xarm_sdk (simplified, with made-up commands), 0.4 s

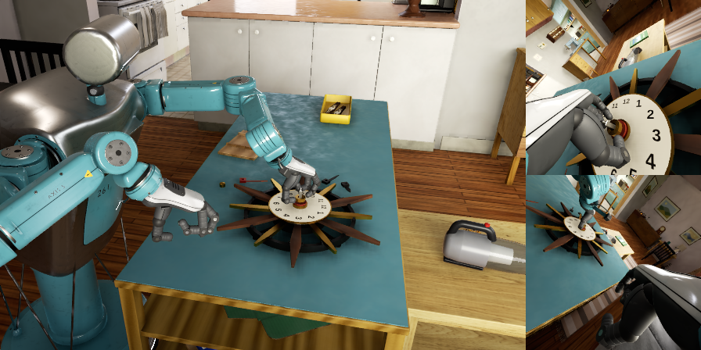R 500 -263 163, 0 0 -100, 91 42 0, 28, tips 16 17 107, 17 77 107, 6 44 74. L 667 101 57, 0 0 -100, -69 -72 0, 21, tips 17 -22 107, 17 -72 108, 6 -43 74. Base. Camera 772 -893 655, -18 87 -47, 98 21 1
right.set_servo_cartesian([499.8, -262.5, 162.5, 179.9, 0.0, 114.8])
right.set_gripper_position(252)
right.move_thumb(15.8, 16.9, 106.6)
right.move_index(16.5, 76.9, 107.3)
right.move_middle(6.2, 43.9, 73.8)
left.set_servo_cartesian([667.2, 100.6, 56.8, -180.0, 0.0, -43.7])
left.set_gripper_position(187)
left.move_thumb(16.7, -21.6, 106.7)
left.move_index(16.5, -72.1, 108.2)
left.move_middle(6.4, -43.4, 74.3)
base.move(0.0, 0.0, 0.0)

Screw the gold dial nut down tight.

right.set_servo_cartesian([499.8, -262.6, 162.7, 179.9, -0.1, 114.8])
right.set_gripper_position(253)
right.move_thumb(15.7, 16.9, 106.5)
right.move_middle(6.2, 44.0, 73.5)
left.set_servo_cartesian([665.4, 99.3, 56.6, -179.8, 0.1, -16.9])
left.set_gripper_position(117)
left.move_thumb(17.7, -26.6, 106.7)
left.move_index(17.9, -64.0, 108.3)
left.move_middle(6.4, -43.4, 73.7)
